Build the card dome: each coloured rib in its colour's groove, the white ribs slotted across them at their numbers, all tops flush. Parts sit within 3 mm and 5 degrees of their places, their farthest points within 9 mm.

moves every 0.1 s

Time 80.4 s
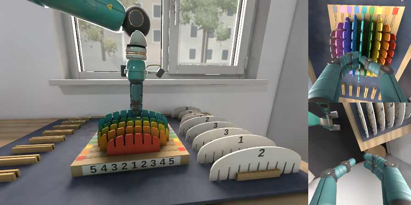C512 R589486282501600506520494598019t500481645i512518647m488518647e631439219 L484519331495600508514508401000t500509645i512493646m488493646e418442306 E512512

L502504500
L501503500500500499500
L499503500500500498500
hold
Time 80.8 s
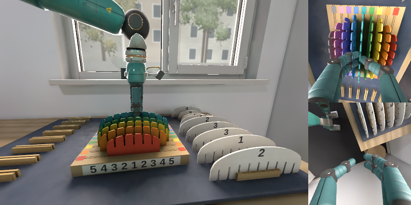C512 R589486282501600506520494598019t500481645i512518647m488518647e631439219 L484521331497600508514508401000t500509645i512493646m488493646e417443306 E512512

L499501500
hold
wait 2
Lt500496499i500503499m500504499
Lt500500499i500501500m500501500
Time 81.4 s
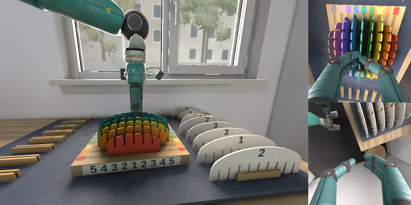C512 R589486282501600506520494598019t500481645i512518647m488518647e631439219 L484521331497600508514508401000t500509645i512493646m488493647e417443306 E512512

Lt500502500i500498500m500498500
Lt500502500i500497500m500497500
hold
hold
